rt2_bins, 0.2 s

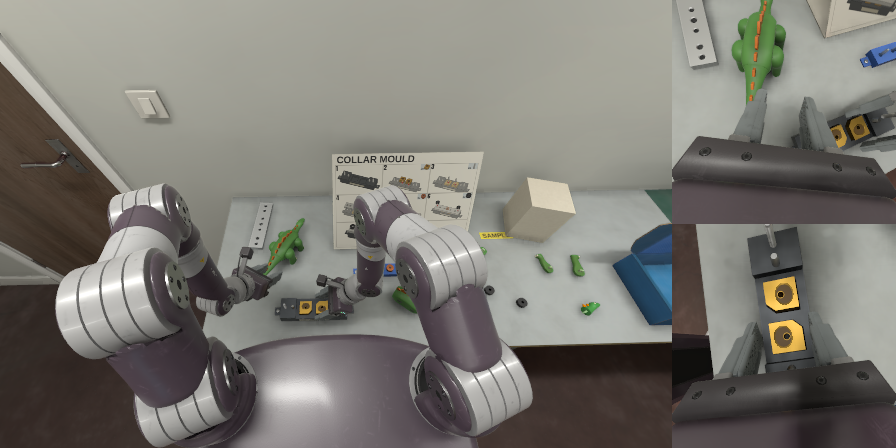R 313 36 44, 0 60 -80, 100 0 0, 56. L 387 178 134, 61 -35 -71, -49 -87 0, 40. Base. Camera 11 -1 918, 57 -2 -82, -3 -100 0

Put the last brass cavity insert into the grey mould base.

0 131 125 149 128 128 125 102 124 115 126 128 129 113 145 129 128 128
